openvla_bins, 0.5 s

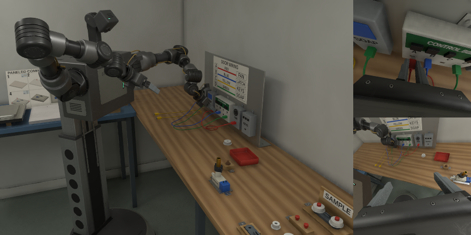R -126 -127 1377, 54 35 76, 72 27 -64, 110. L 227 -52 2000, 68 57 46, 33 32 -89, 17. Base. Camera 1568, -2 -94 -35

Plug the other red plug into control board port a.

128 128 128 128 128 128 255 141 128 133 128 128 127 0 128 128 128
